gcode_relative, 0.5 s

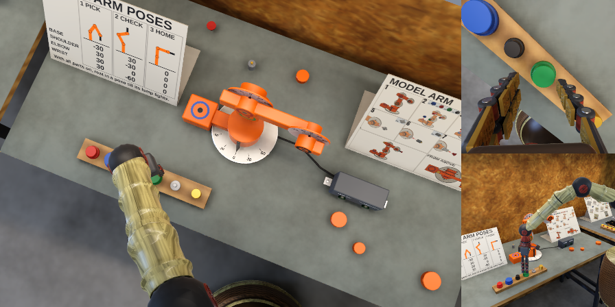R 472 524 91, 0 0 -100, 70 -71 0, 52. Base. Camera 405 253 1417, 16 6 -99, 36 -93 0

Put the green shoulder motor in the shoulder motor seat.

G91 G1 X7.5 Y-3.9 Z-19.3
